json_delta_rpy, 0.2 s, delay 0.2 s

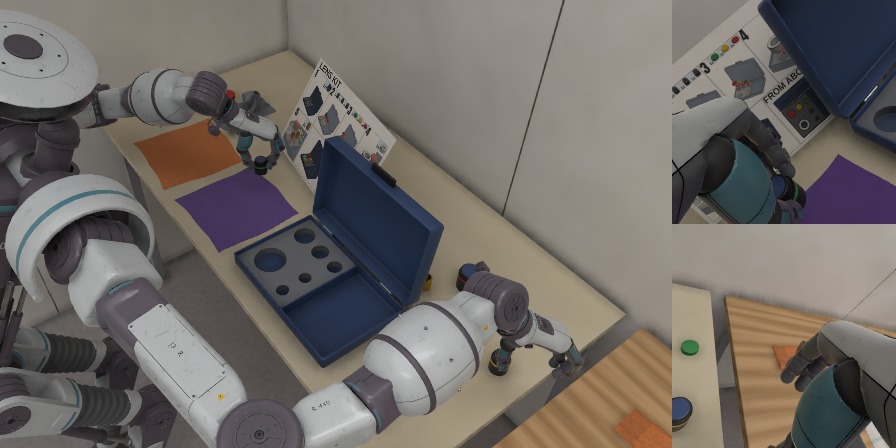R 641 -784 199, -1 0 -100, 76 -65 -1, 80, tips 21 8 153, 30 108 155, 6 109 154. L 621 78 142, 0 1 -100, -91 42 0, 27, tips 22 -31 153, 31 -77 155, 6 -80 154. Base. Camera -86 -1047 1263, 46 53 -72, 77 -64 2

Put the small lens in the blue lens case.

{"right": {"position": {"x": 5.5, "y": 9.7, "z": -8.7}, "rotation": {"roll": 0.3, "pitch": 0.0, "yaw": 3.5}}, "left": {"position": {"x": -16.2, "y": -39.1, "z": -2.9}, "rotation": {"roll": 0.0, "pitch": -0.1, "yaw": -1.6}, "grip": 0.10}}
